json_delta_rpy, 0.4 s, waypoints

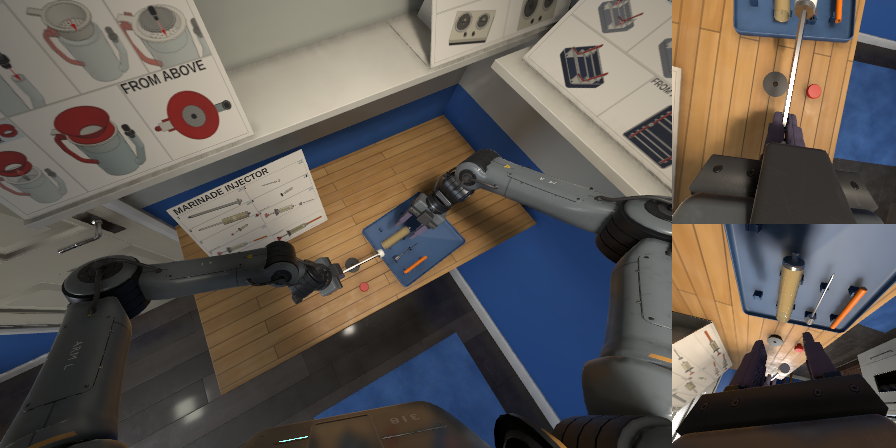R 446 -275 138, -18 48 -86, -70 -68 -22, 52. L 335 -34 117, 13 -41 -91, -95 -31 0, 7. Base. Head -9 69. Camera 215 -8 873, 36 -5 -93, -15 -99 0

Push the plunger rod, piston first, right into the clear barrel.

{"right": {"position": {"x": 16.5, "y": -14.3, "z": -65.6}, "rotation": {"roll": -14.8, "pitch": 3.2, "yaw": -19.9}}, "left": {"position": {"x": -0.4, "y": 2.6, "z": 2.2}, "rotation": {"roll": 2.6, "pitch": 0.6, "yaw": 0.0}, "grip": 0.00}, "base": {"forward": 0.0, "left": 0.1, "turn_left": 0.0}, "head": {"pan": 0.1, "tilt": 0.0}}
